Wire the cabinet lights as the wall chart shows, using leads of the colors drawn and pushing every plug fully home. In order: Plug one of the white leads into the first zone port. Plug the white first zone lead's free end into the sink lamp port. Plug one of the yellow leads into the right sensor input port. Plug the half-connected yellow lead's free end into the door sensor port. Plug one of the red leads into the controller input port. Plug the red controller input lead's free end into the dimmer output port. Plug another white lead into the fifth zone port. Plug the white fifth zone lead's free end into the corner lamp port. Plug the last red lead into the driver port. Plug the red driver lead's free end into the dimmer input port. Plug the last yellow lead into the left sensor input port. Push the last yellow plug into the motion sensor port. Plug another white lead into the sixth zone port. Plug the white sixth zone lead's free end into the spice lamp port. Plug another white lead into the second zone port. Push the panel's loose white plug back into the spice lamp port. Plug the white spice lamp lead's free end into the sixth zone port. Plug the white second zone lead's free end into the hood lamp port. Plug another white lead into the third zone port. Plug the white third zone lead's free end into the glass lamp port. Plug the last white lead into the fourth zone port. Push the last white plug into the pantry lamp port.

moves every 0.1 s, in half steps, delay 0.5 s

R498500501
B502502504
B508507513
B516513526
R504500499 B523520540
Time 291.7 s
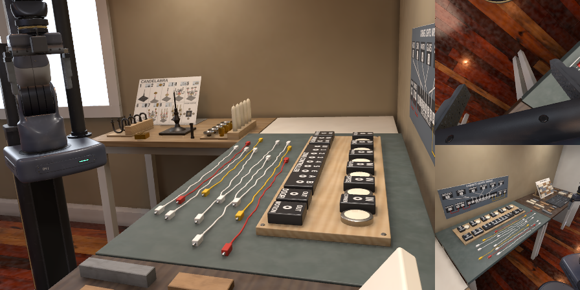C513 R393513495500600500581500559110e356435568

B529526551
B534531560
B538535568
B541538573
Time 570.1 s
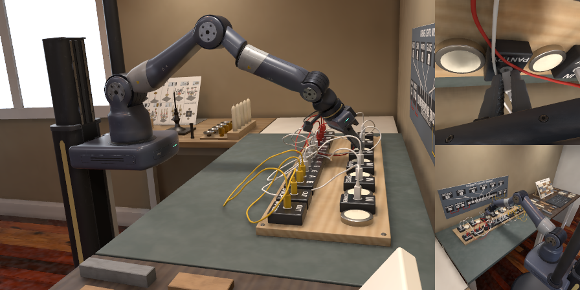C513 R598573547559580510484500599012e496484567

R498500501
hold
hold
R498500501500500500510
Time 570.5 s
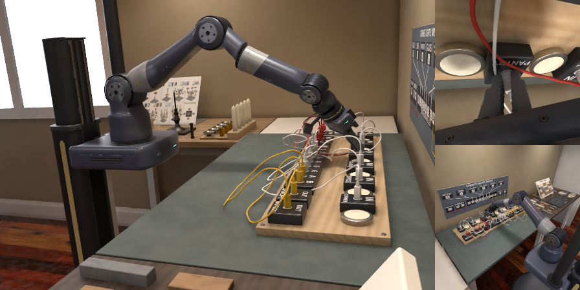C513 R598574547559580510484500599012e496484567

R498500501500500500509
hold
hold
R497494500
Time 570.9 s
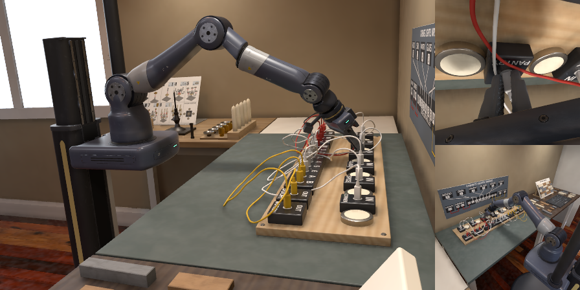C513 R598574547558581510484500599012e496484567

R492478499
R486460498
R479436496
R473418496
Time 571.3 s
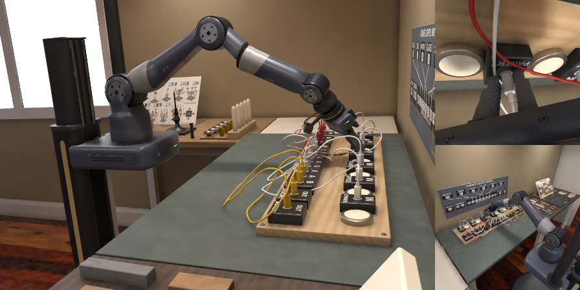C513 R598575548558581510484500599021e496484567

R462400497
R448396503
R429410513
R412432524
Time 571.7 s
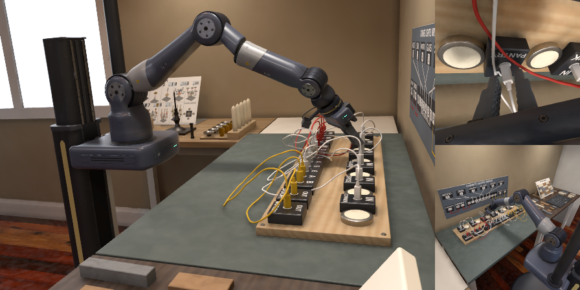C513 R595565547558581509484500599021e493478567

R410452531
R418468529
R435478524
R451484519
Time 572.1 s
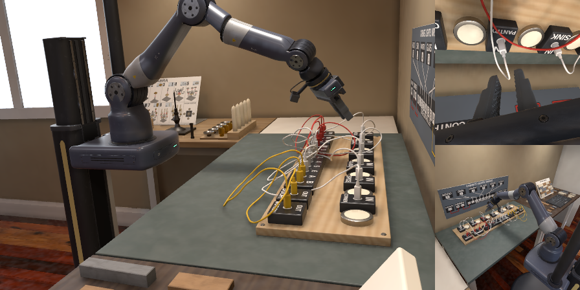C513 R582545549558581509484500599021e481462570

R470490511
R482494507
hold
hold
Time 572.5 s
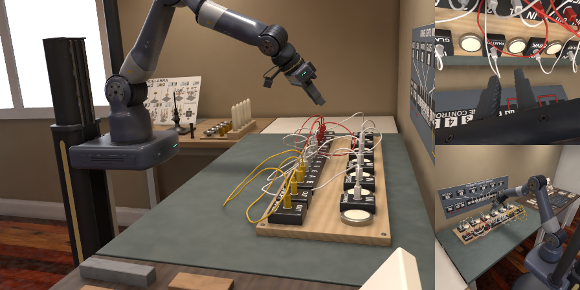C513 R567538554558581509484500599021e467448576

hold
hold
hold
hold
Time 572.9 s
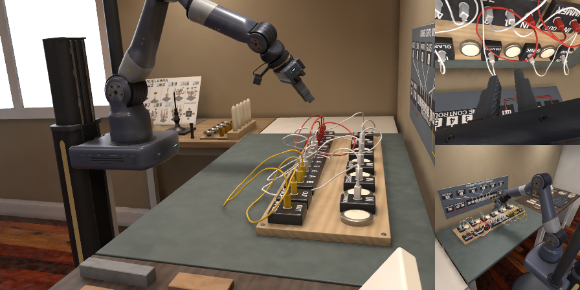C513 R563537556558581509484500599021e463446577

hold
hold
hold
hold
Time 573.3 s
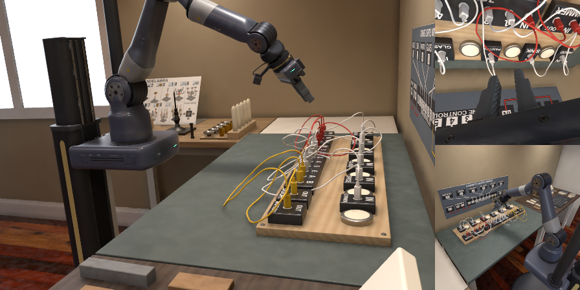C513 R564537556558581510484500599021e463446577

hold
hold
hold
hold
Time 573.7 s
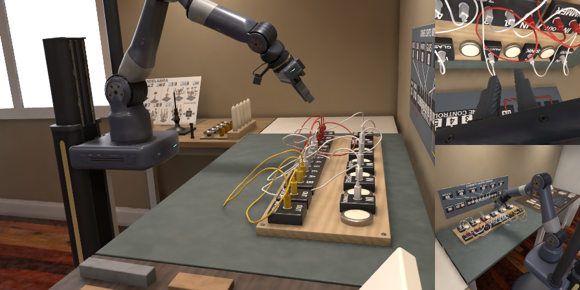C513 R564537556558581510484500599021e463446577

done
